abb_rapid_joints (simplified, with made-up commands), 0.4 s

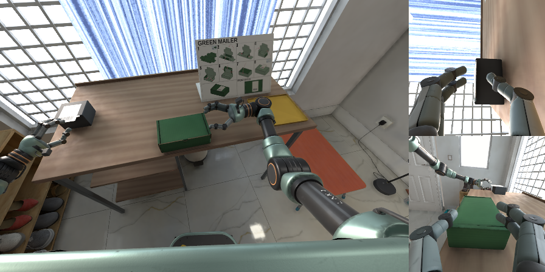R joints 42 3 50 91 -104 -6, 577 -40 883, -20 98 -3, 97 20 13, 70, tips 0 -44 146, 12 43 147, -12 43 147. L joints 1 58 58 161 -52 -107, 574 583 854, 92 -40 -4, -4 1 -100, 36, tips 0 27 146, 12 -26 147, -12 -26 147. Torso joints 582. Base. Head -2 52. Camera 129 -1 1336, 61 -2 -79, -3 -100 0
T_ROB_R: MoveAbsJ [41.7,3.4,50.2,91.1,-103.7,-6.4], v10, fine, tool0;
T_ROB_R: g_MoveTo 70.2;
T_ROB_R: Set_thumb [0.0,-44.3,145.7];
T_ROB_R: Set_index [11.5,43.1,146.6];
T_ROB_R: Set_middle [-11.5,42.9,146.6];
T_ROB_L: MoveAbsJ [1.4,58.1,57.6,160.7,-52.3,-107.5], v10, fine, tool0;
T_ROB_L: g_MoveTo 35.7;
T_ROB_L: Set_thumb [0.0,26.6,145.7];
T_ROB_L: Set_index [11.5,-26.1,146.9];
T_ROB_L: Set_middle [-11.5,-26.3,147.0];
Set_torso [581.6];
Set_base [0.0,0.0,0.0];
Set_head [-2.0,52.0];

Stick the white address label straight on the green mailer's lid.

T_ROB_R: MoveAbsJ [41.7,3.4,50.1,91.1,-103.7,-6.4], v10, fine, tool0;
T_ROB_R: g_MoveTo 70.3;
T_ROB_R: Set_thumb [0.0,-43.9,145.7];
T_ROB_R: Set_middle [-11.5,43.2,146.7];
T_ROB_L: MoveAbsJ [2.6,57.6,56.8,159.3,-52.7,-106.9], v20, fine, tool0;
T_ROB_L: g_MoveTo 25.5;
T_ROB_L: Set_thumb [0.0,21.6,145.7];
T_ROB_L: Set_index [11.5,-20.1,147.0];
T_ROB_L: Set_middle [-11.5,-20.3,147.0];
Set_base [0.1,-0.1,0.0];
Set_head [-2.0,52.1];
